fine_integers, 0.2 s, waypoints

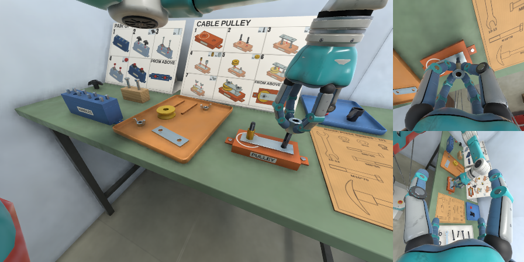R 297 -252 317, 24 88 -40, 97 -24 4, 126, tips 0 -73 123, 72 0 123, 0 72 123, -72 0 123. L 447 34 84, 1 0 -100, 51 -86 0, 17, tips 0 15 123, 15 0 123, 0 -15 123, -15 0 123. Base. Head 35 34. Camera 149 51 223, 68 48 -56, 57 -82 0
29739,-25227,31689,-17116,-13795,-11575,12610,0,-7256,12322,7236,0,12328,0,7237,12328,-7237,0,12328,44677,3421,8363,30306,8239,158,1654,0,1544,12312,1529,0,12306,0,-1450,12319,-1475,0,12302,0,0,0,6112,5956

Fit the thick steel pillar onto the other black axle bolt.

29752,-25291,31677,-17114,-13801,-11582,12610,0,-7253,12323,7235,0,12329,0,7235,12329,-7235,0,12329,44693,3501,7871,30412,8249,-14,192,0,648,11904,234,0,11697,0,-60,11623,-289,0,11689,0,0,1,6107,5955
